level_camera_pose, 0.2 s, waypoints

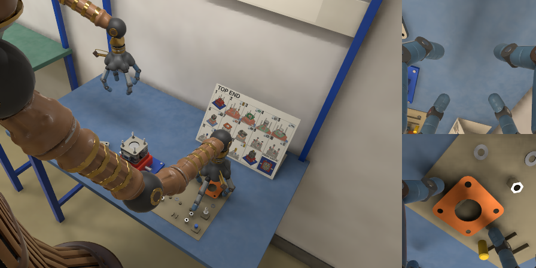R 144 1087 806, 0 100 0, -85 0 53, 103, tips 0 -61 179, 143 0 160, 0 61 179, -146 0 157. L -295 893 1223, 0 100 0, -57 0 82, 103, tips 0 61 179, 61 0 179, 0 -61 179, -61 0 179. Base. Camera 1108, 6 69 72, 100 -9 0
R536772451500600500415500553103t500500500i500500500m500500500r500500500 L426723556500600500443500582103t500500500i500500500m500500500r500500500 B500500500

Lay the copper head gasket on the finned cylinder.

R536772452500600501415500553087t500510500i503500497m500492500r499500500
